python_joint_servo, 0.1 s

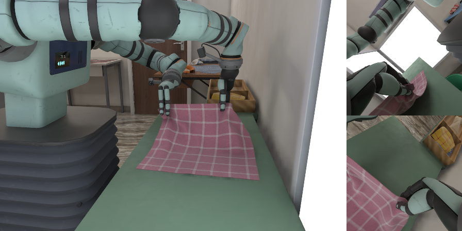R joints 100 13 -81 56 125 -94 6, 517 63 98, -5 -52 -85, 8 85 -53, 0, tips 14 35 104, 17 44 104, 4 40 105. L joints 41 63 -49 129 108 -37 -29, 347 54 85, 2 -47 -88, -4 88 -47, 0, tips 10 -34 106, 18 -42 106, 2 -40 106. Torso joints 223. Base. Camera 489 -668 297, -15 95 -29, 99 15 -1
right.servo_j([1.752, 0.232, -1.417, 0.986, 2.181, -1.635, 0.107])
right.gripper.move(0.000)
right.move_thumb(0.014, 0.035, 0.104)
right.move_index(0.017, 0.044, 0.104)
right.move_middle(0.004, 0.040, 0.105)
left.servo_j([0.720, 1.095, -0.862, 2.249, 1.878, -0.653, -0.506])
left.gripper.move(0.000)
left.move_thumb(0.010, -0.034, 0.106)
left.move_index(0.018, -0.042, 0.106)
left.move_middle(0.002, -0.040, 0.106)
torso.move(0.223)
base.move(0.000, 0.000, 0.000)

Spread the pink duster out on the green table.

right.servo_j([1.760, 0.228, -1.416, 0.977, 2.189, -1.646, 0.110])
right.move_thumb(0.015, 0.048, 0.098)
right.move_index(0.017, 0.037, 0.101)
right.move_middle(0.004, 0.034, 0.102)
left.servo_j([0.719, 1.102, -0.854, 2.252, 1.896, -0.657, -0.513])
left.move_thumb(0.015, -0.058, 0.096)
left.move_index(0.016, -0.027, 0.099)
left.move_middle(0.004, -0.033, 0.101)
